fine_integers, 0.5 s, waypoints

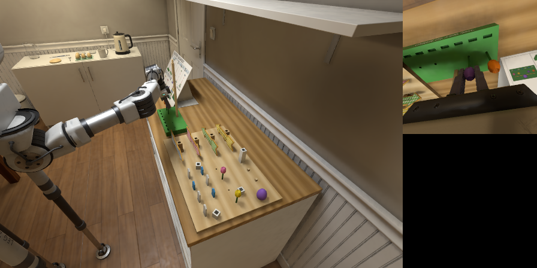R 748 442 913, 26 0 -97, 0 100 0, 22. Base. Camera 561 -578 1498, 29 73 -62, 93 -37 1
74815,44186,91313,56,28790,-53,2161,0,0,0

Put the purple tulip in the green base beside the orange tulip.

74809,44172,90668,93,28500,198,1275,-1,3,-1
